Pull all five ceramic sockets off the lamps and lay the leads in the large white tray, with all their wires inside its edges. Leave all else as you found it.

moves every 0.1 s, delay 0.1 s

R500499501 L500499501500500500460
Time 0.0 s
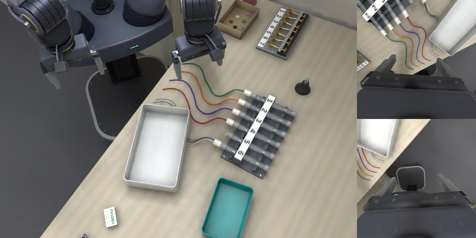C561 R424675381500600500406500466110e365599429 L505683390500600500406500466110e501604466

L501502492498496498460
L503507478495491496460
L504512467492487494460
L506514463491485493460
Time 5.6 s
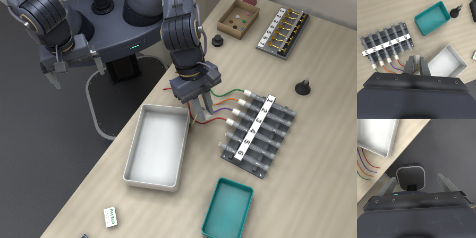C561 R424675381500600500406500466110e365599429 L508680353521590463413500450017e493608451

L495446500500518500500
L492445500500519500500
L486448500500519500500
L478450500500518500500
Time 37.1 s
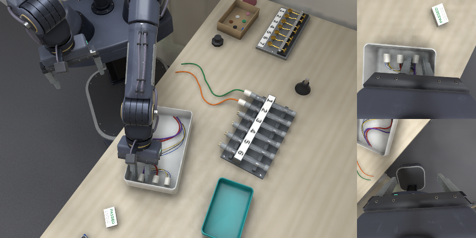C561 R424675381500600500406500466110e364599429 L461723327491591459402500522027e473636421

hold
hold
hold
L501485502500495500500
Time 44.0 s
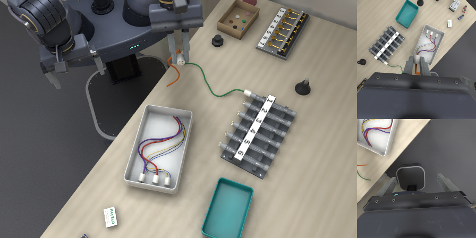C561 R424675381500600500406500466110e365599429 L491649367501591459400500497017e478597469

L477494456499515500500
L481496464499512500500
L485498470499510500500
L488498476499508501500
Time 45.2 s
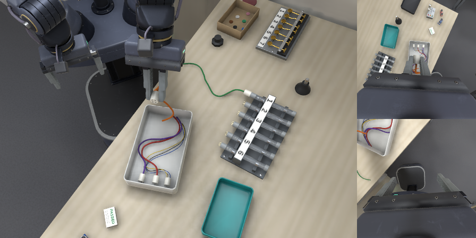C561 R424675381500600500406500466110e365599429 L480648345491590458403500522017e476608447

hold
hold
hold
hold
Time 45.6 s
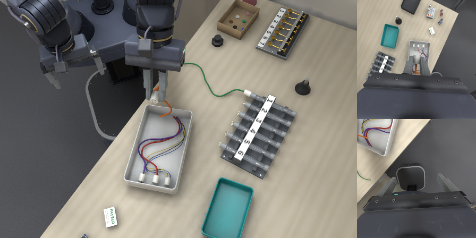C561 R424675381500600500406500466110e365599429 L480648345491590458402500522017e476608447

hold
hold
hold
hold
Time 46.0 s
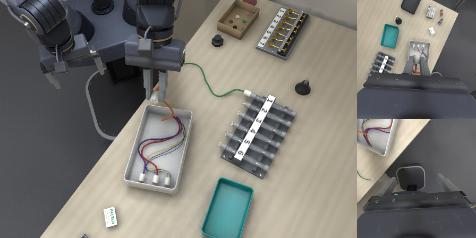C561 R424675381500600500406500466110e365599429 L480648345491590458402500522017e476608447

hold
hold
hold
hold
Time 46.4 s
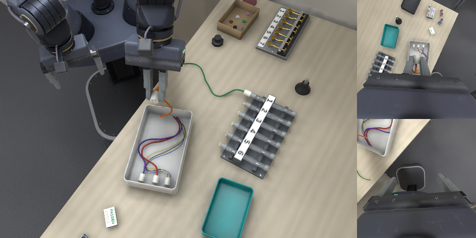C561 R424675381500600500406500466110e365599429 L480648345491590458402500522017e476608447

hold
hold
hold
hold
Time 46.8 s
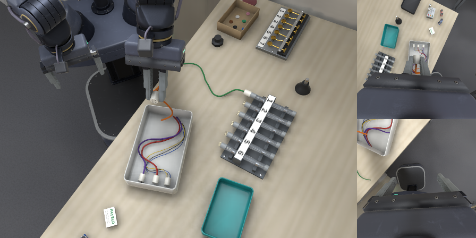C561 R424675381500600500406500466110e365599429 L480648345491590458402500522017e476608447

hold
hold
hold
hold
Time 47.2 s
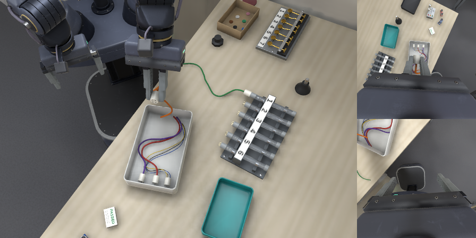C561 R424675381500600500406500466110e365599429 L480648345491590458402500522017e476608447

hold
hold
hold
hold
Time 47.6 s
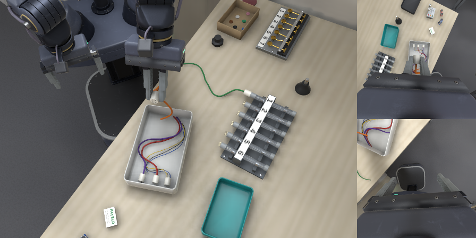C561 R424675381500600500406500466110e365599429 L480648345491590458402500522017e476608447

hold
L500515500
L500531497
L499545494
L499550491e496508489
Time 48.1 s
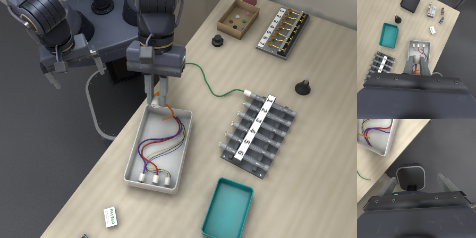C561 R424675381500600500406500466110e365599429 L480654344491590458402500522017e476608447

L499553487
L499553484
L499553483
L499552483
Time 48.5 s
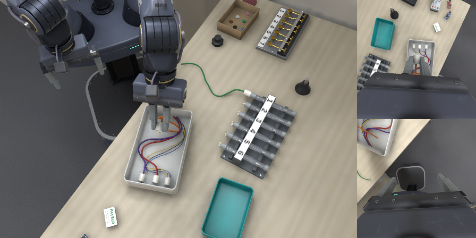C561 R424675381500600500406500466110e365599429 L480675339491591459402500522017e475613441

L499553485
L499553488
L500554493
L500553495
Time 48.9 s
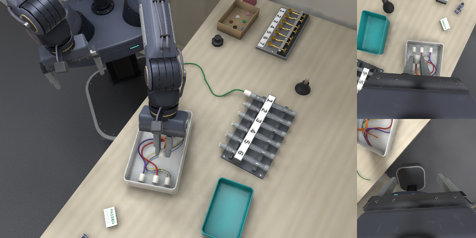C561 R424675381500600500406500466110e364599429 L479698332491591459402500522017e476622431

L500547498
L500537499
L500523501500500500500
L500515502500500500510
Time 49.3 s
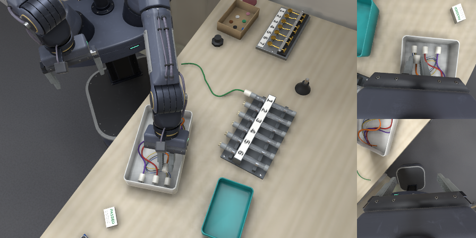C561 R424675381500600500406500466110e364599429 L479719330491591459402500522017e477631425

L500506501
hold
hold
hold
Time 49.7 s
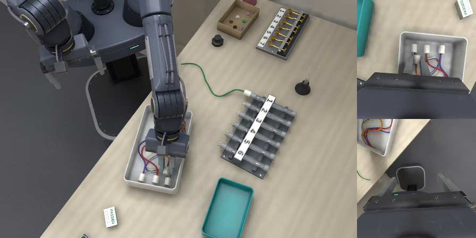C561 R424675381500600500406500466110e364599429 L479722330491591459402500522018e477632424

hold
hold
hold
hold
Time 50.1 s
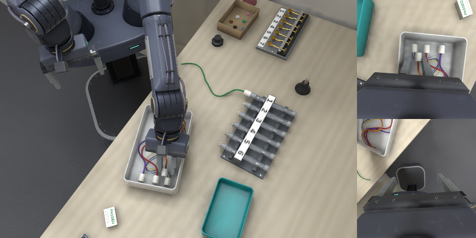C561 R424675381500600500406500466110e364599429 L479722330491591459402500522027e477632424

hold
hold
L501486503500495500500e490493503
L503472505500489500503
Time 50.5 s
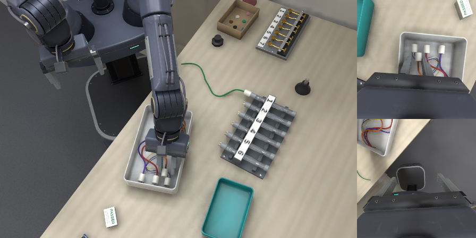C561 R424675381500600500406500466110e364599429 L479722330491591459402500522027e477632424

L508462511500485500500
L515463518500483500500
L525472527500482500500
L533485534500481500500
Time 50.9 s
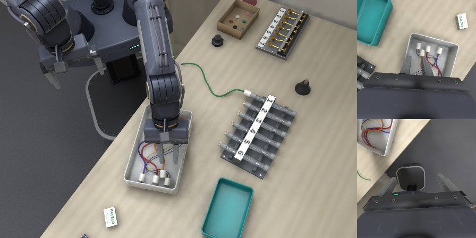C561 R424675381500600500406500466110e365599429 L484707336500590457400500500030e470620433

L538494537500481500500
L538498538500481500500
L536500538501482500500
L538500540501481500500
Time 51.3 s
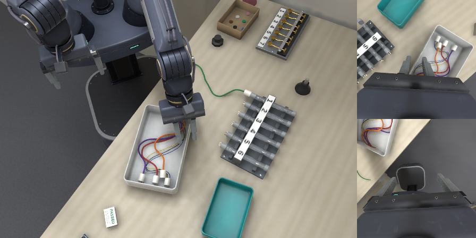C561 R424675381500600500406500466110e365599429 L497705349510590458403500476030e471614439

L537500538500482500500
L537500538500482500500
L537500539501481500500e495494509
L537499539501481499500
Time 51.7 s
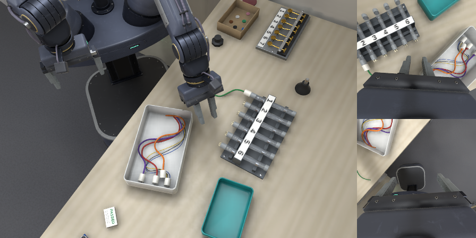C561 R424675381500600500406500466110e365599429 L514705367521591463414499449030e470608446

L537500538500481499500
L538500539500481500500
L538503539500481500500
L537507537500482500500
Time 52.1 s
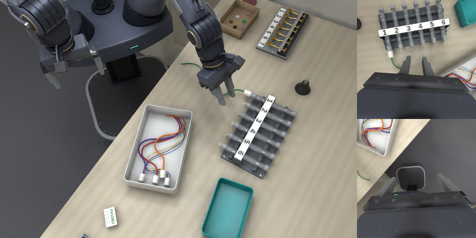C561 R424675381500600500406500466110e365599429 L527705380529591469429499430030e470606449

L531515529500485500500
L524521519501489500500
L514525509501494499500
L507524502
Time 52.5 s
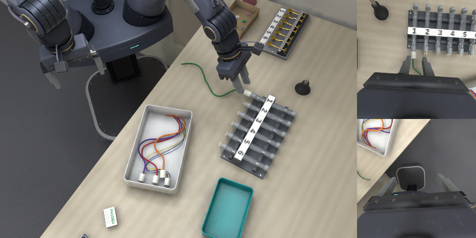C561 R424675381500600500406500466110e365599429 L541711392535591477446500416030e474608446

L504520499
L503514499
L501507500
hold
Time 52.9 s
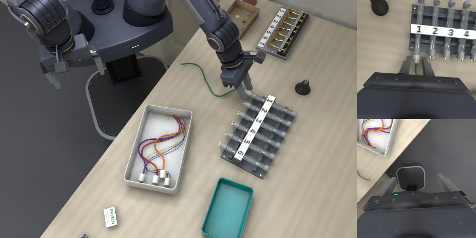C561 R424675381500600500406500466110e365599429 L543720392536591478447500415030e478613441

hold
hold
L500499500500500500470
hold
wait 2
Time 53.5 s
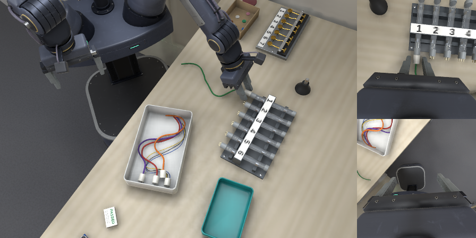C561 R424675381500600500406500466110e365599429 L543720392536591478447500415030e478613441

hold
hold
L499500501
L496499503
L492499505
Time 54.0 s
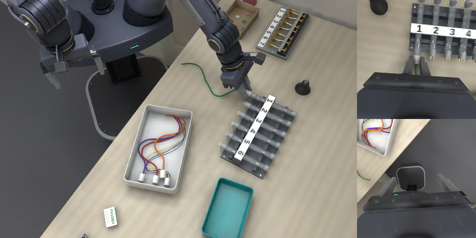C561 R424675381500600500406500466110e365599429 L543720392537590478447500415017e477613441

L488499508500500501500
L484498511500501501500
L482494511500503501500
L482487509500506500500
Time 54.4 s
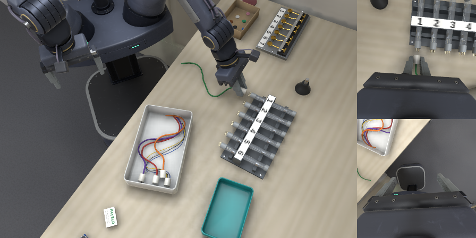C561 R424675381500600500406500466110e365599429 L539720395536590477446500416017e476611443

L482473508500509500500
L482461507500512500500
L480451507500514500500
L480449507500515500500
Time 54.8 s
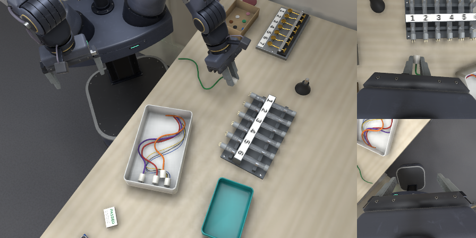C561 R424675381500600500406500466110e365599429 L531708398532590472435500424017e472603454

L480446507501516500500e496481550
L480445507501516500500e499485551
L479445505500516500500e503489549
L478447503500516500500
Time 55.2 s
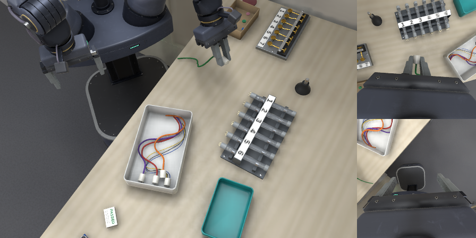C561 R424675381500600500406500466110e365599429 L523686401525591466419500441017e471595476

L476448497500516500500
L474450490500515500500
L471454480500515500500
L469459471500516500500
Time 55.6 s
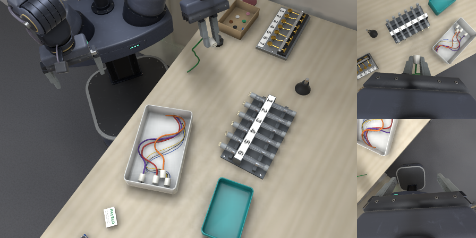C561 R424675381500600500406500466110e365599429 L511663397516590460407500463017e475592491

L468467464500516500500
L468473459500516500500
L469479455500516500500
L471484453499516500500
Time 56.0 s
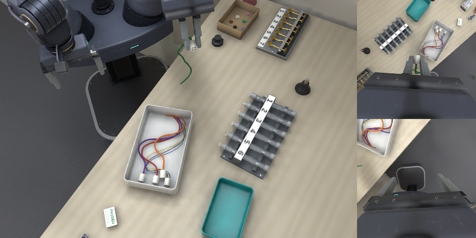C561 R424675381500600500406500466110e365599429 L498651380507591459401500485017e471594479

L471489451499516500500
L472492451499516500500e491516452
L476495456499514500500
L479497460499513500500
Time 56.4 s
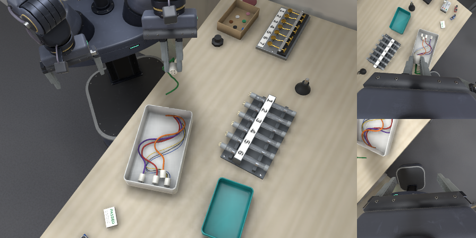C561 R424675381500600500406500466110e365599429 L488648362498591458400500505017e468598464

L483498466499511501500
L487499473499508501500
L490499481499506500500
L493499486500505500500
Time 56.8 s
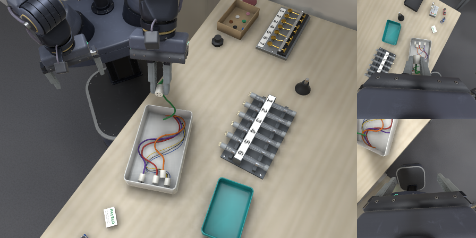C561 R424675381500600500406500466110e365599429 L481648347492591459402500520017e469607448

L496499493
L499500498
hold
hold
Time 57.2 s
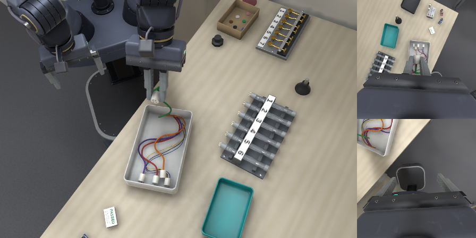C561 R424675381500600500406500466110e365599429 L480648345490591459402500522017e469609445

hold
hold
L501499502
hold
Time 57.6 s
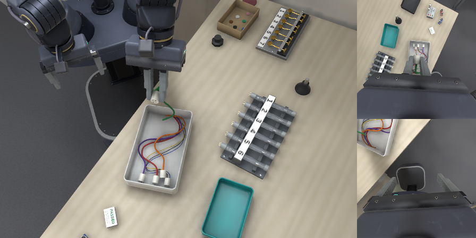C561 R424675381500600500406500466110e365599429 L480648345491591459402500522017e469609445

L501499502
hold
hold
hold
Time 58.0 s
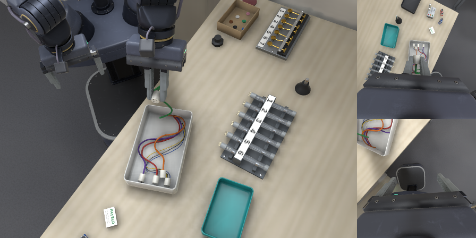C561 R424675381500600500406500466110e365599429 L481648345491591459402500522017e469609445

hold
hold
hold
hold
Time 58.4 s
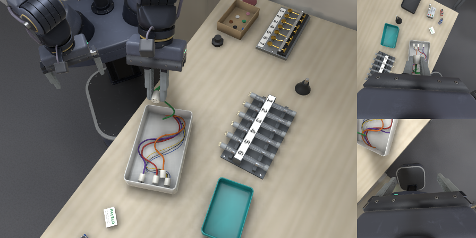C561 R424675381500600500406500466110e365599429 L481648345491591459402500522017e469609445

hold
hold
hold
hold
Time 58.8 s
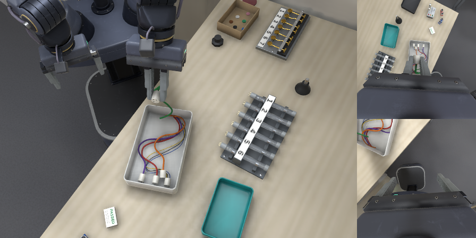C561 R424675381500600500406500466110e365599429 L481648345491591459402500522017e469609445

hold
hold
hold
hold
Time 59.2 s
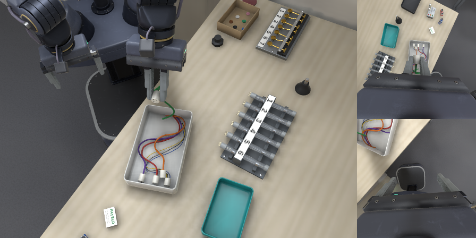C561 R424675381500600500406500466110e365599429 L481648345491591459402500522017e469609445

hold
hold
L499515500
L498531498
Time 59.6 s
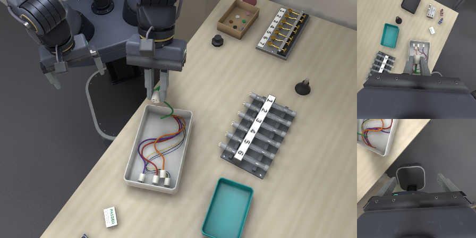C561 R424675381500600500406500466110e365599429 L481648345491591459402500522017e469609445

L495545495
L492550492e490507492
L489552490
L486553488
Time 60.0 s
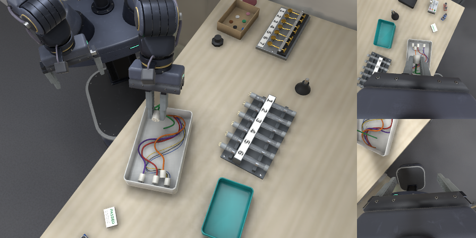C561 R424675381500600500406500466110e365599429 L478667342490591459402500522017e467610444

L484551487
L483550487
L485551488
L488551491
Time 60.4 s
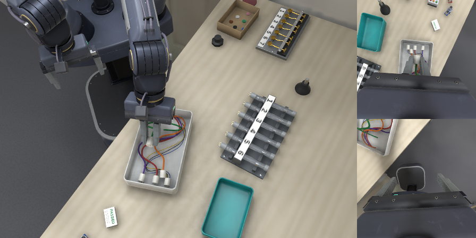C561 R424675381500600500406500466110e365599429 L471691336491591459402500522017e463618435

L491554493e493522482
L494552495499500500500e494522483
L496546498
L498536499
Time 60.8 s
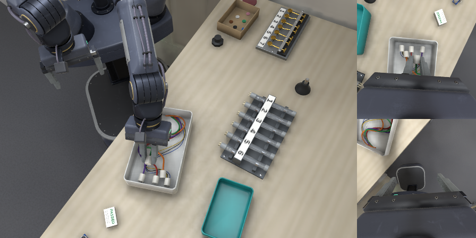C561 R424675381500600500406500466110e365599429 L468711333491591459402500522017e461625429

L499524500
L500515501500500500510
L500505501
hold
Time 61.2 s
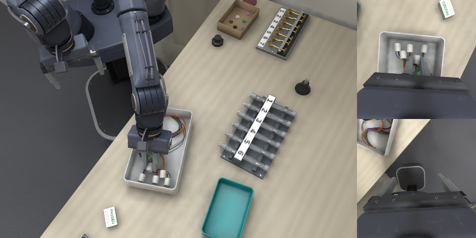C561 R424675381500600500406500466110e365599429 L468720333491591459402500522017e461630426

hold
hold
hold
L501485503
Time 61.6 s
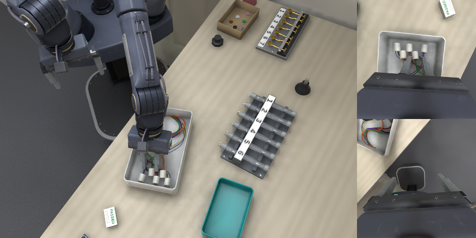C561 R424675381500600500406500466110e365599429 L468721333491591459402500522027e461630425

L501470505
L501460506
L501458506500500500540
L502456506500500500540
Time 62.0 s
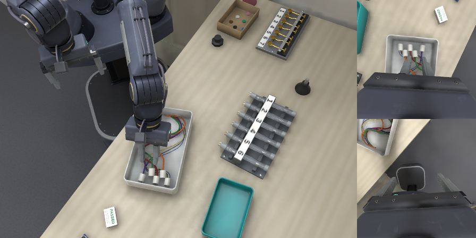C561 R424675381500600500406500466110e365599429 L468709334491591459402500522027e461625429

L501457507500500500540e498485514
L502458508500500500540e497486513
L501458508500500500540
L502460508500500500540
